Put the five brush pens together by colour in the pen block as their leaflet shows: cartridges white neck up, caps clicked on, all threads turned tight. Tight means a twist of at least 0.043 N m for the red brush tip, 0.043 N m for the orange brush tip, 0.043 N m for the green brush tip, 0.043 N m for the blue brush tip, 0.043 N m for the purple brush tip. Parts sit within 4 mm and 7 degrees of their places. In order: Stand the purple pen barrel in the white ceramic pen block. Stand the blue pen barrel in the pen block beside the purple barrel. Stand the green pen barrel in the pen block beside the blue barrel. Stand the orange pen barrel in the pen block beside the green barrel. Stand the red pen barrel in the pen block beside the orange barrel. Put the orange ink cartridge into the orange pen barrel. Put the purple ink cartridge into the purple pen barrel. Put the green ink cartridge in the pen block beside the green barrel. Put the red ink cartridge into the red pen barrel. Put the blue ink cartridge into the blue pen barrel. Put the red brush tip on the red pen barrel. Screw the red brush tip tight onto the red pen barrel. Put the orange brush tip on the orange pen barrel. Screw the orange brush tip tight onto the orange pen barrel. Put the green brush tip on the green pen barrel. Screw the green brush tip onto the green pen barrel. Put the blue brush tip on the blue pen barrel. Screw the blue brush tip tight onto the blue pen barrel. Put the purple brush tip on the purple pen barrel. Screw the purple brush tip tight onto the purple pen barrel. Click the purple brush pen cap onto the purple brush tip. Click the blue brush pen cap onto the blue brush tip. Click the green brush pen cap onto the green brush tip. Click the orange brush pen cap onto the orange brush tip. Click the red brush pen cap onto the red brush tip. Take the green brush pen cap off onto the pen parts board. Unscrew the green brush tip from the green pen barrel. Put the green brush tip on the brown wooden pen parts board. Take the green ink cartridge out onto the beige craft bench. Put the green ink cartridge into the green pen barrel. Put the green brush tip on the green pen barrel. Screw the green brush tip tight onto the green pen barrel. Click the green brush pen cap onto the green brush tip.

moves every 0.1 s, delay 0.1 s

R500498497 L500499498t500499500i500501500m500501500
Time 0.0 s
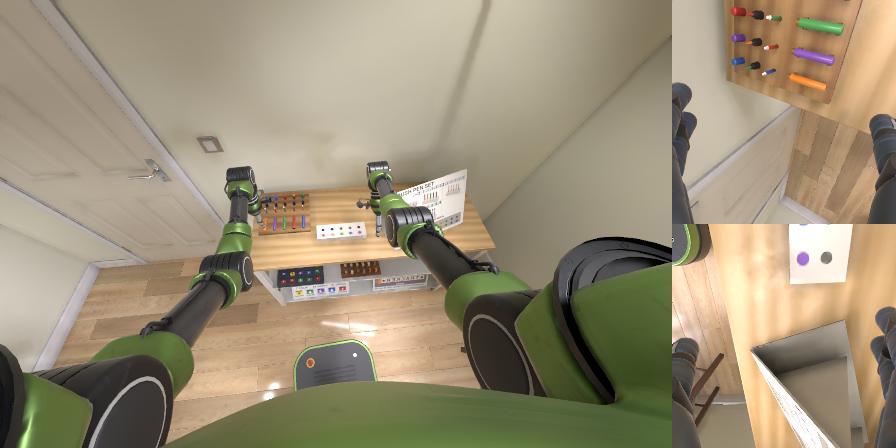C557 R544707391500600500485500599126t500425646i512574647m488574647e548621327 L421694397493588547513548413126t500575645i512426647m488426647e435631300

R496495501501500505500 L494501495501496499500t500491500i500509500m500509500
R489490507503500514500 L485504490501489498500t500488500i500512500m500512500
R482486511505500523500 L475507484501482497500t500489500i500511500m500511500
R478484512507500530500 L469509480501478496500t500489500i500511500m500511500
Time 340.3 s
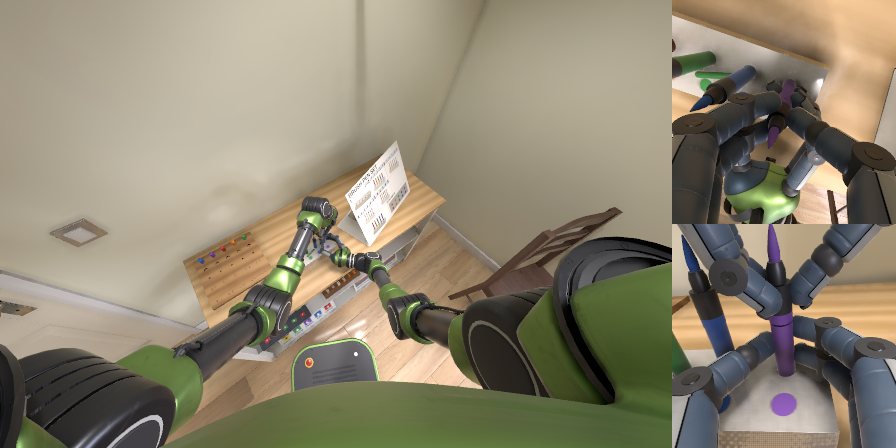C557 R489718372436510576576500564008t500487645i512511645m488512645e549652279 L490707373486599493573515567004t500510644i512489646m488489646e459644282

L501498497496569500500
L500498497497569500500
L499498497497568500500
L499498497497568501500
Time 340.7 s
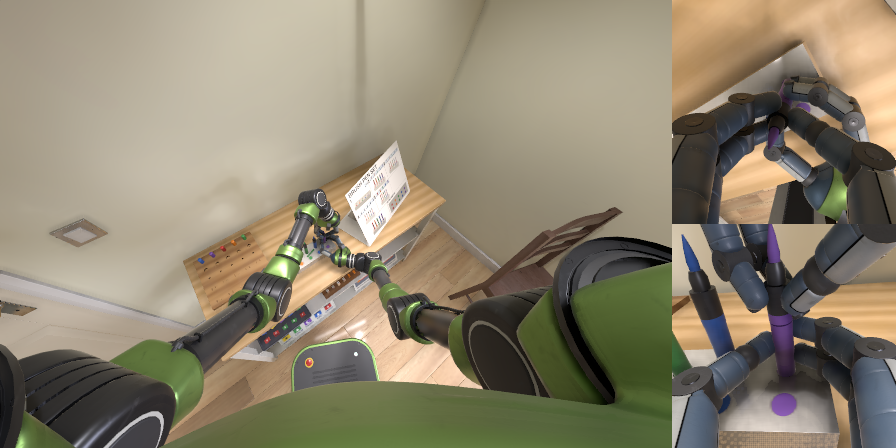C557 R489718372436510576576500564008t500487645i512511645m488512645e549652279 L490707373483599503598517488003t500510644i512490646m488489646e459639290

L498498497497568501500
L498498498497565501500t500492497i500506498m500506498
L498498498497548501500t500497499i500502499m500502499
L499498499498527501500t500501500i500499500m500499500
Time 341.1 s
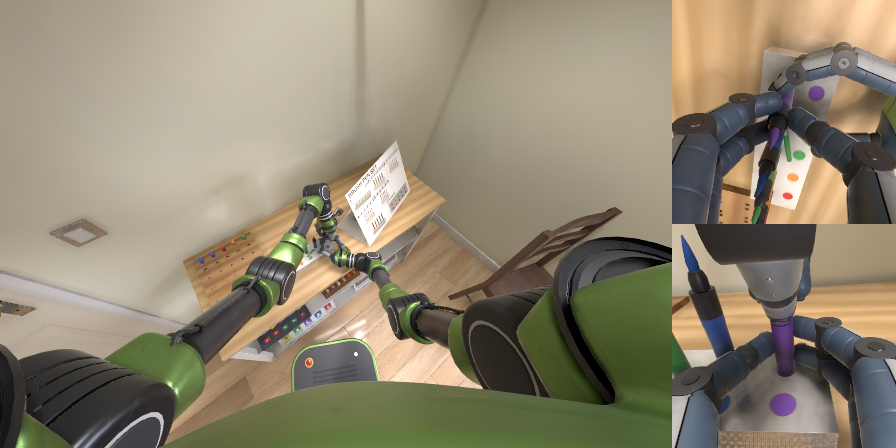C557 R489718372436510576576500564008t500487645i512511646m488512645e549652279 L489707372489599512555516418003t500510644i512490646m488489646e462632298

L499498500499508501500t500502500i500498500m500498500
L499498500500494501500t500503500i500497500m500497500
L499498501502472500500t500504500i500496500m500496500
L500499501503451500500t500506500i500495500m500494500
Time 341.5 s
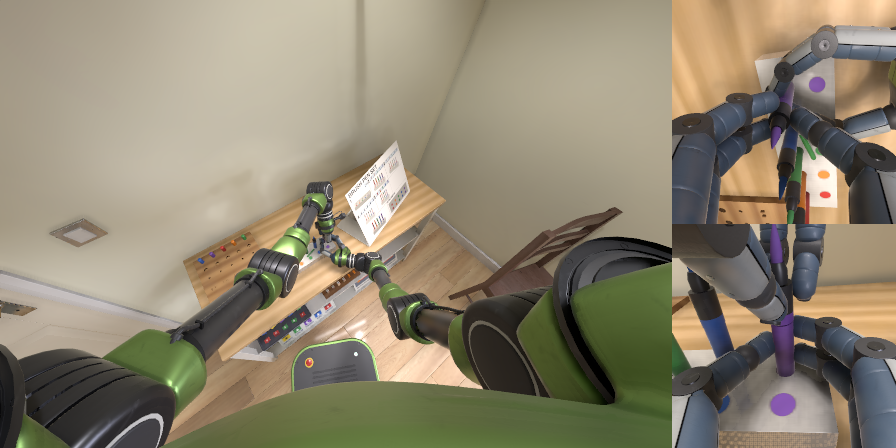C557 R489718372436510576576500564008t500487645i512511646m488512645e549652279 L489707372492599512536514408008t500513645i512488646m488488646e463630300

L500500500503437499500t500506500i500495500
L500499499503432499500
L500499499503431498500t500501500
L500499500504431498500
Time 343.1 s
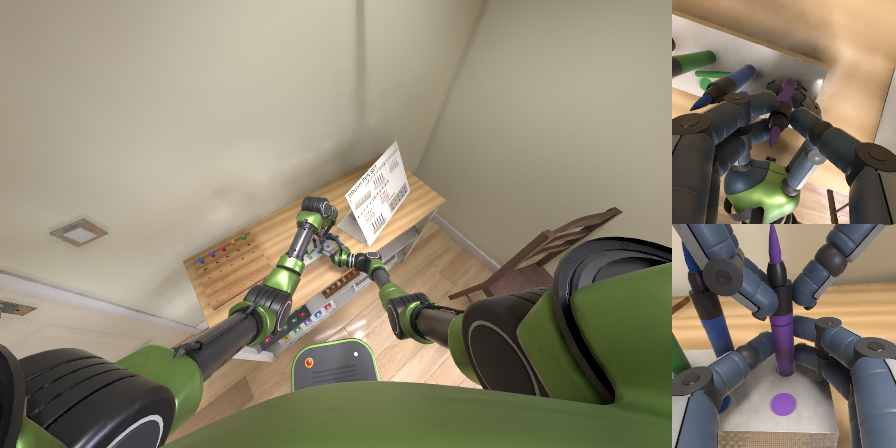C557 R489718372436510576576500564008t500487645i512511646m488512645e549652280 L490707373486599493573515567007t500512645i512487646m488488646e459644282

L501499497497569500500t500495498i500504498m500503499
L500499497496569500500t500494497i500505498m500504498
L499498497496569500500t500493497i500505498m500505498
L499498497496569501500t500492497i500506498m500506498
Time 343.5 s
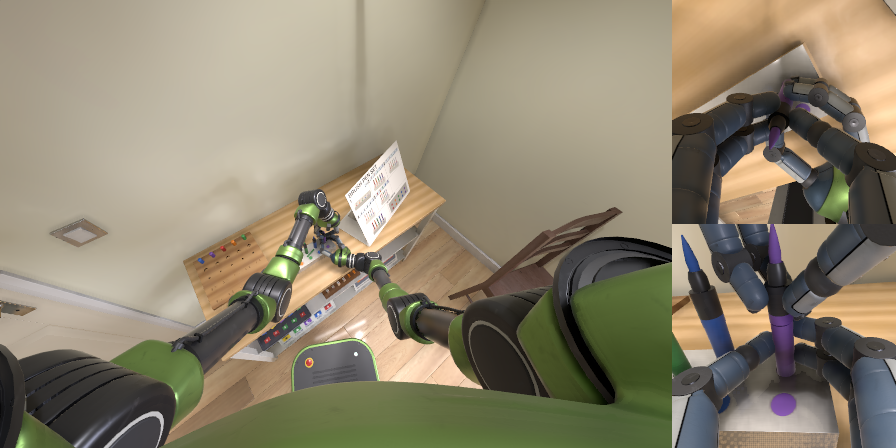C557 R489718372436510576576500564008t500487645i512511646m488512645e549652280 L490707373483599503598517488005t500511644i512489645m488489645e459639290

L498498497497568501500
L498498497496565501500t500494497i500504498m500504498
L498498497497547501500t500498499i500501499m500501499
L499497498498527501500t500501500i500499500m500499500
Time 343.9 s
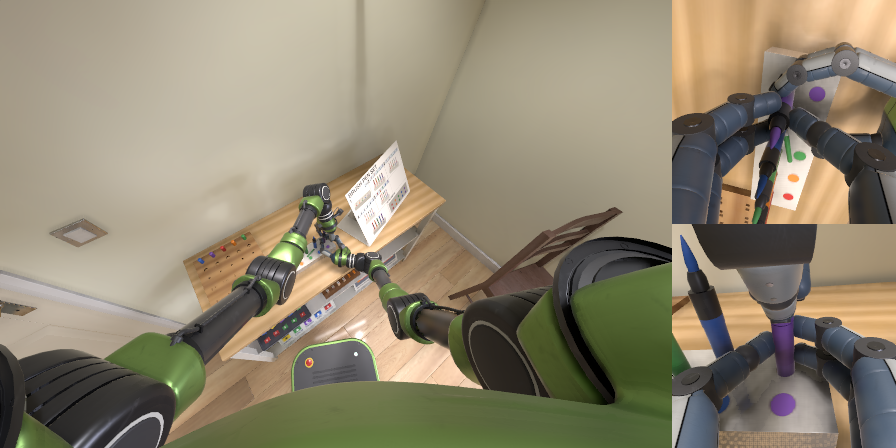C557 R489718372436510576577500564008t500487645i512512646m488512645e549652279 L490707372488599512563517424004t500511644i512489645m488490645e462632298

L499497499499508501500t500502500i500498500m500498500
L499497500500495501500t500503500i500497500m500497500
L499498501501472500500t500503500i500497500m500496500
L500499501503451500500
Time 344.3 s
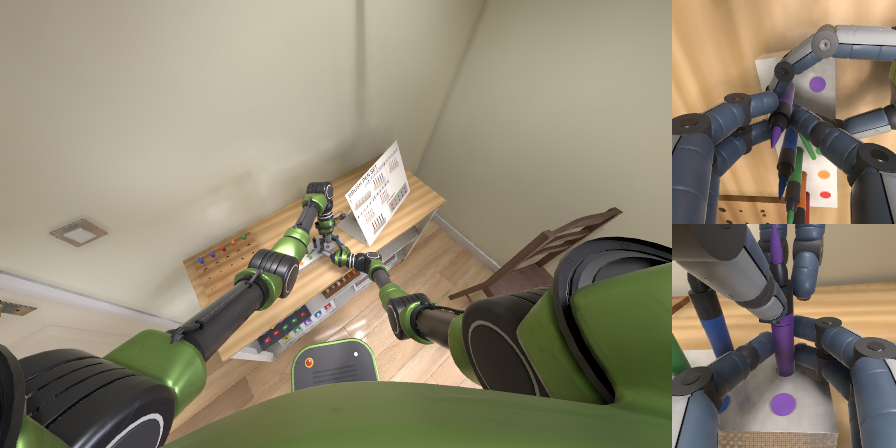C557 R489718372436510576576500564008t500487645i512511646m488512645e549652279 L489707372491599512537515408009t500514644i512487645m488487645e464630300

L500500500503437499500t500501500
L501499499503432498500
L500499499503431498500
L500499500504431498500t500501500i500499500m500499500
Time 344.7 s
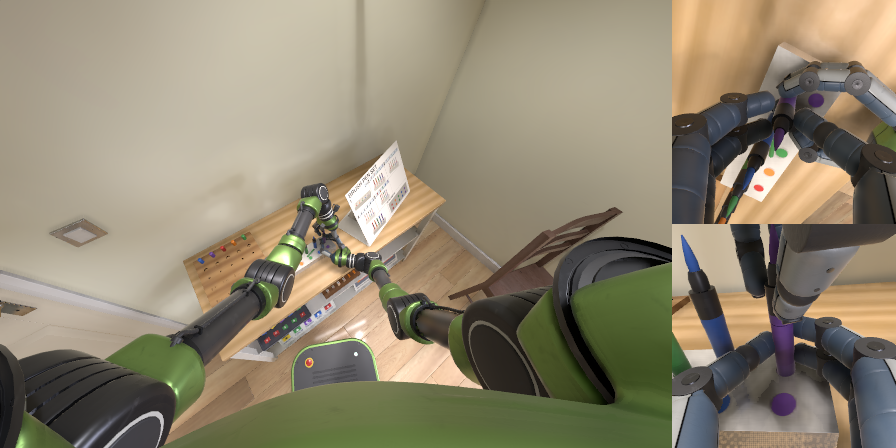C557 R489718372436510576576500564008t500487645i512511646m488512645e549652279 L489707373484599507587517454014t500516644i512485645m488485645e460636294

L500499500504431499500t500503501i500498501m500498501
L500499500504432499500t500499501i500502501m500502501
L499499500504432499500t500498501i500503501
L499499500504435499500t500497500i500504500m500504500
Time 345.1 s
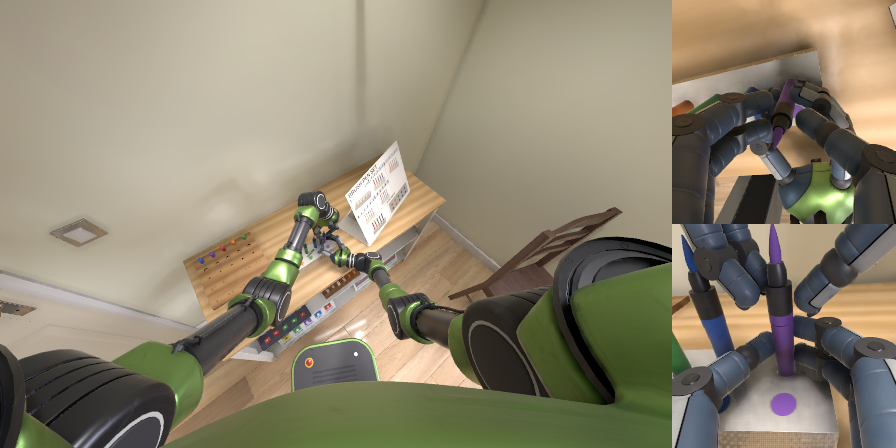C557 R489718372436510576576500564008t500487645i512511646m488512645e549652280 L489707373484599496591516538016t500517645i512484646m488484646e458642285

Rt500523488 L500499501504453499500t500496500i500505500m500505500
L501499501503473499500t500501500i500501500m500499500
L501500500t500497499i500503499m500502499
Lt500493497i500505498m500505498
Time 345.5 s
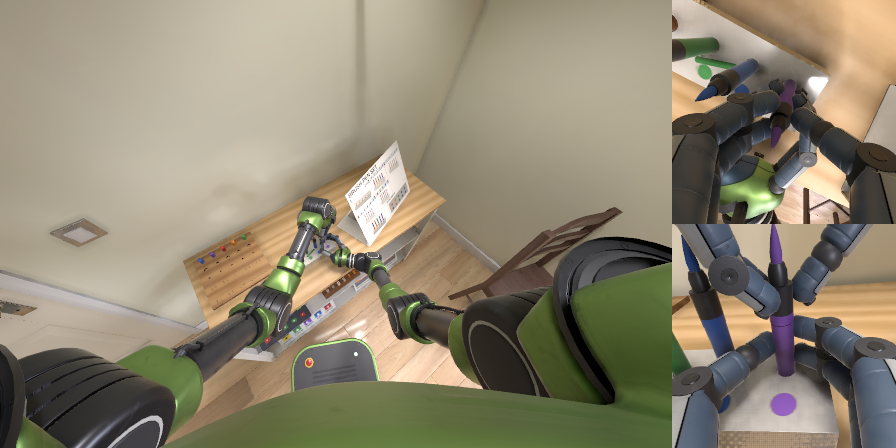C557 R489718372436510576576500564008t500487645i512512646m488512645e549652280 L489706374490599491551513585009t500514645i512488647m488487647e459644281

Lt500491496i500507497m500508497
Lt500492497
Li500507497m500508497
Lt500492497
L500499499500503500500
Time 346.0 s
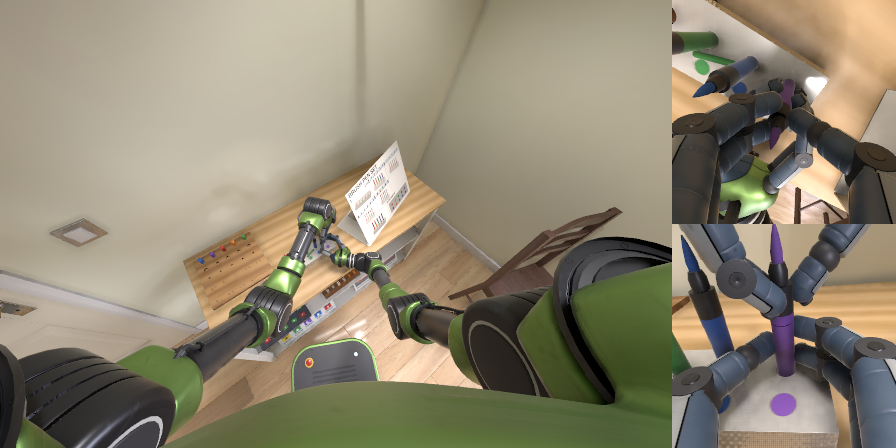C557 R489718372436510576576500564007t500487645i512512646m488512645e549652280 L489707374490599491549512586004t500511644i512490646m488489646e459644281

L500499498500509500500i500507497
L501499497498528501500m500508497
L501499497497549501500t500492497i500508497
L502499497497563501500
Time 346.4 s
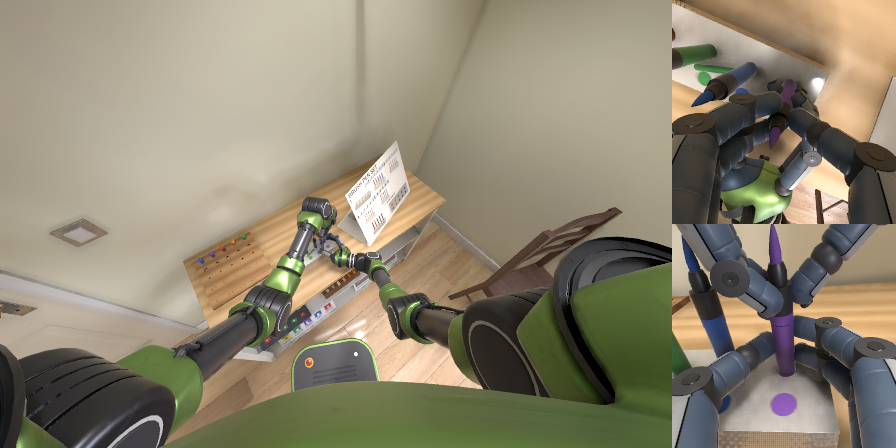C557 R489718372436510576576500564007t500487645i512511646m488512645e549652280 L489707373487599492566514574004t500511644i512490645m488489646e459644281

L501499497497568500500
L501499496497569500500
L500499496497569500500
L500499496497568500500
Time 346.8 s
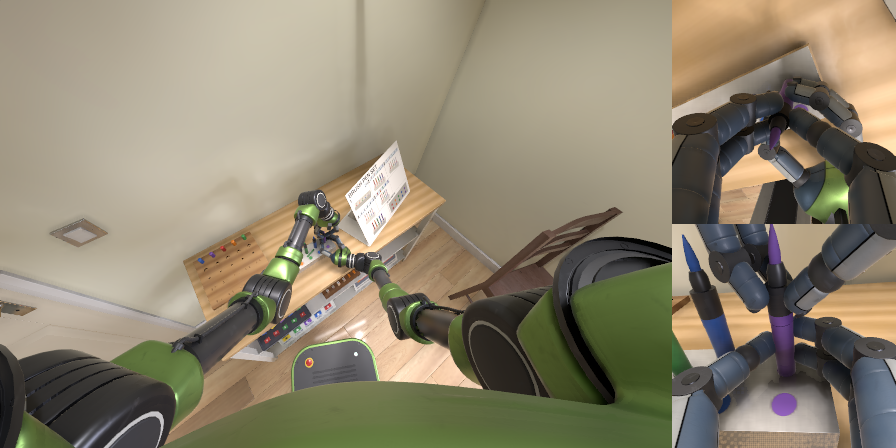C557 R489718372436510576576500565008t500487645i512511646m488512645e549652279 L490707373483599502599517499004t500511644i512491645m488489646e459640288

L499499497497568501500
L499499497497568501500
L498498497496565501500t500493497i500505498m500506498
L499498497497547501500t500498499i500502499m500502499
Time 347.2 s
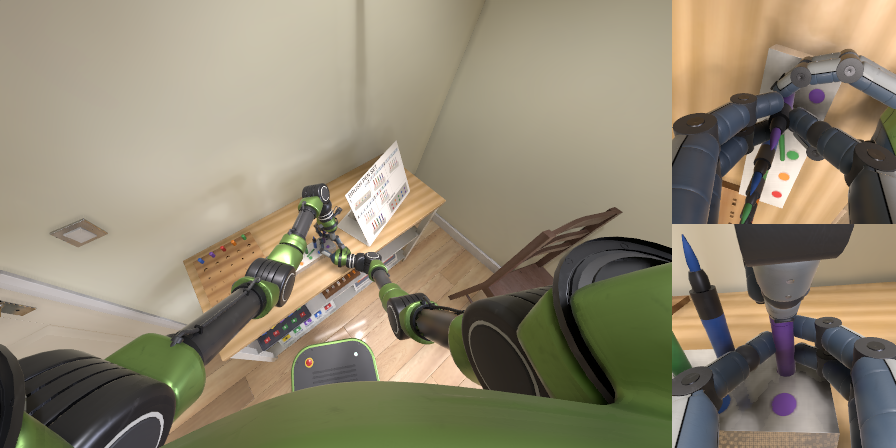C557 R489718372436510576576500564008t500487645i512512646m488512645e549652280 L489707372488599512563517424004t500511644i512491645m488489646e461634296

L499498498498527501500t500501500i500499500m500499500
L499498499499508500500t500502500i500498500m500498500
L499498500500494500500t500503500i500497500m500497500
L500499501501472500500t500504500i500496500m500496500
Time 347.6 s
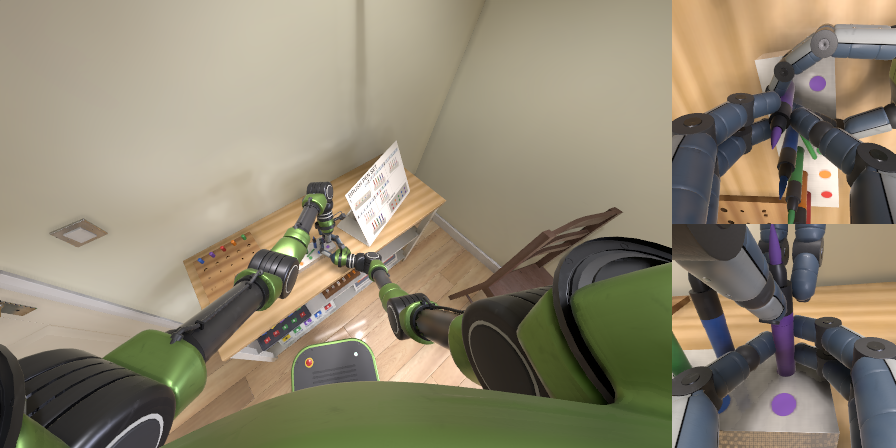C557 R489718372436510576576500564008t500487645i512511646m488512645e549652279 L489707372491599512535515408008t500513644i512489646m488487646e464630300

L500499501503451500500
L501499500503437499500
L501499500503432498500i500498500
L501499500503431498500i500498500m500499500
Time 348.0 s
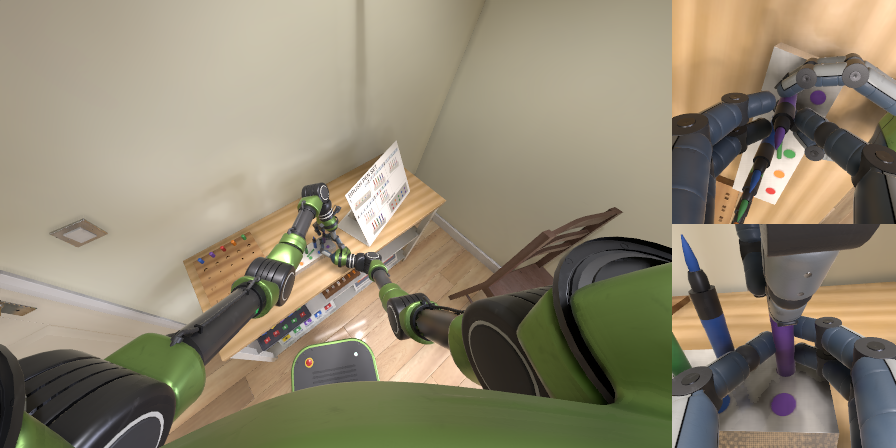C557 R489718372436510576576500564008t500487645i512512646m488512645e549652279 L489707373485598508582517445015t500517644i512485646m488484646e461634296

L500499500504431498500t500501500i500497500m500498500
L500499500504431499500t500502501i500498501
L500499500504432499500t500498501i500503501m500503501
L499499500504432499500
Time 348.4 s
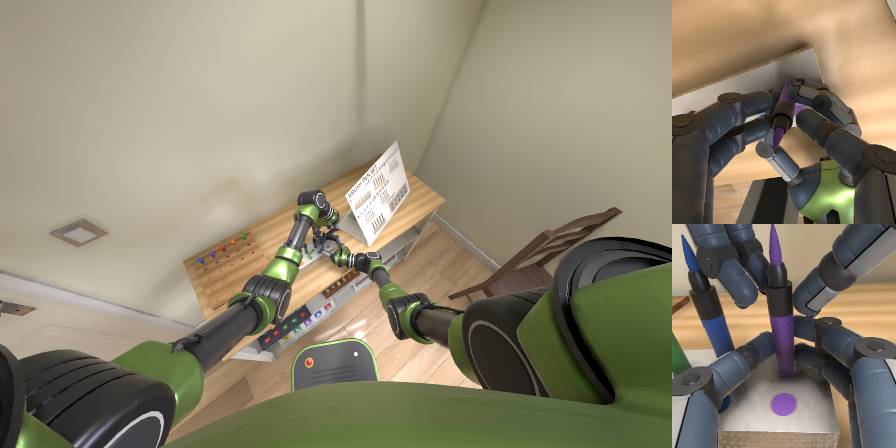C557 R489718372436510576576500564008t500487645i512512646m488512645e549652280 L489707373484599497595517528018t500518645i512483646m488482646e459641287

L499499500504435499500t500496500i500505500m500504500
L501499500504453499500t500496500i500505500m500506500
L501499501503474499500t500499500i500501500m500502500
L501500500501492500500t500495498i500504498m500505498
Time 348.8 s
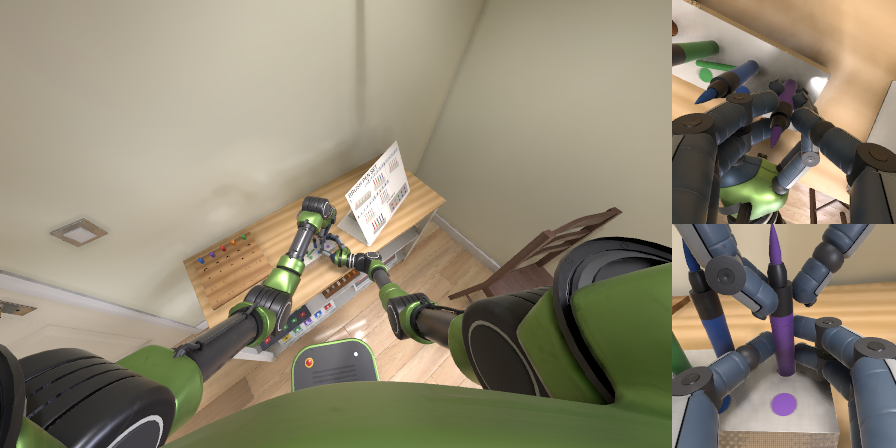C557 R489718372436510576576500564008t500487645i512512646m488512645e549652280 L489707374490599491553513583009t500514645i512488647m488487647e459644282

L501500499500506501500t500491496i500507497m500507497
L501500498499528501500t500490496i500507497m500508497
L501500497498549501500t500492497
L501499496497563501500t500494498i500505498m500506498
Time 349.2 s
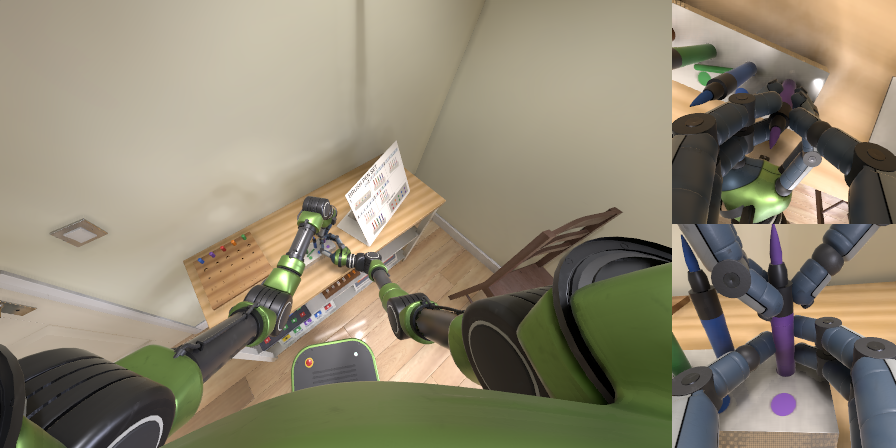C557 R489718372436510576576500564007t500487645i512512646m488512645e549652280 L489707373487599492566514574004t500511644i512490646m488489646e459644282

L501499496497568500500t500493497i500506498m500507497
L501499497497569500500t500492497i500507498m500508497
L501499497497569500500t500490496i500507497m500509496
L500499497497569501500
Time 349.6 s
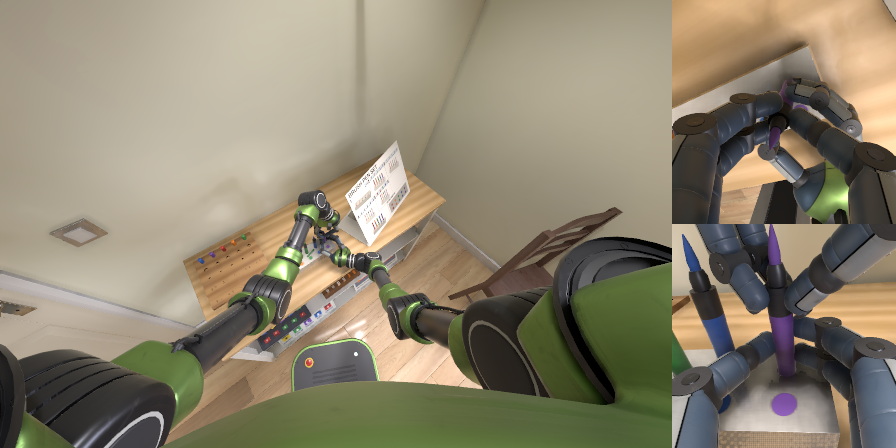C557 R489718372436510576576500565007t500487645i512511646m488512645e549652279 L490707373483599502599517499004t500511644i512491646m488489646e459641288

L499499497496568501500i500507497
L498498497496568501500
L498498497496565501500t500493497i500505498m500506498
L498498497497547501500t500497499i500502499m500502499
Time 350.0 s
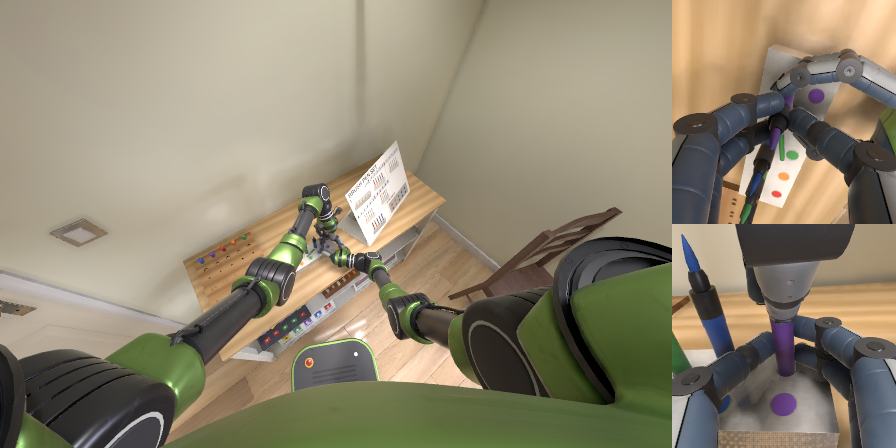C557 R489718372436510576576500564008t500487645i512511646m488512645e549652280 L490707372487599510570517431003t500511644i512491645m488490646e461634296

L499498498498526501500t500501500i500499500m500499500
L499498500500508500500t500502500i500499500m500498500
L499498501500495500500t500503500i500498500m500496500
L500498501502472500500t500504500i500497499m500495500
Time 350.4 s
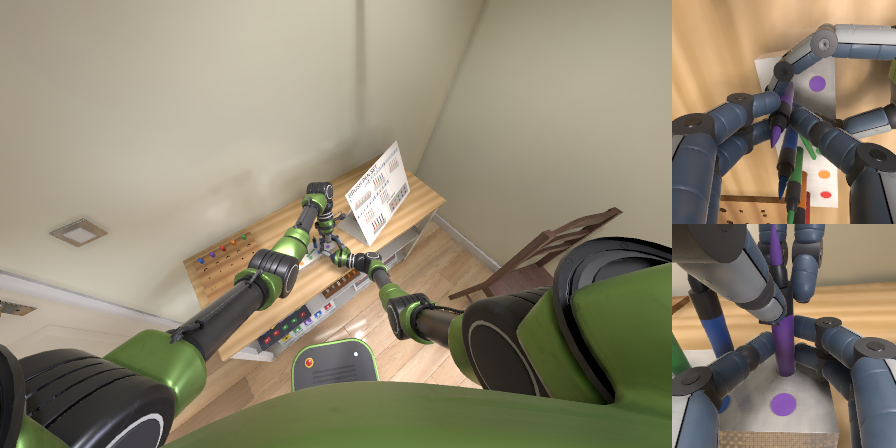C557 R489718372436510576577500564007t500487645i512512646m488512645e549652279 L489707372491599512535515408007t500513644i512488646m488489646e464630300

L500499501503451500500t500506500i500494500m500494500
L501500500503437499500t500506501
L501499500503432498500t500503501i500496501
L500499499503431498500
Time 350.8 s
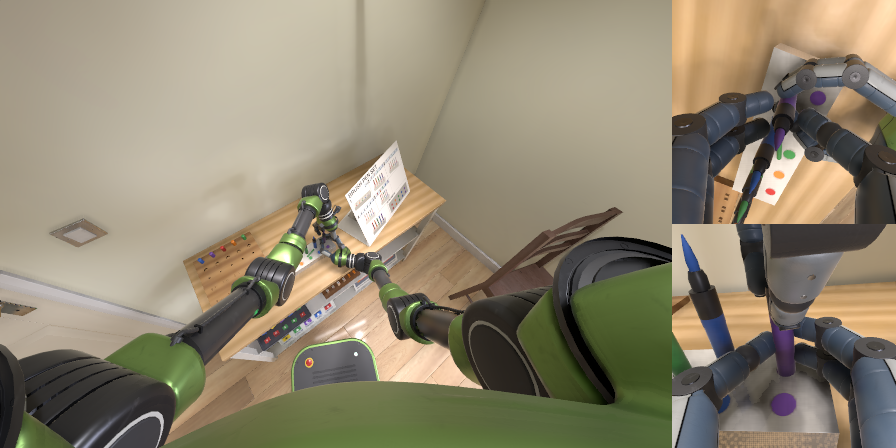C557 R489718372436510576576500564007t500487645i512511646m488512645e549652279 L489707373485599508582517445020t500520645i512483646m488482646e461634296

L500499499504431498500
L500499500504432499500i500499500
L500499500504432499500t500497500i500502500m500503500
L500499500504432499500t500497499m500501500
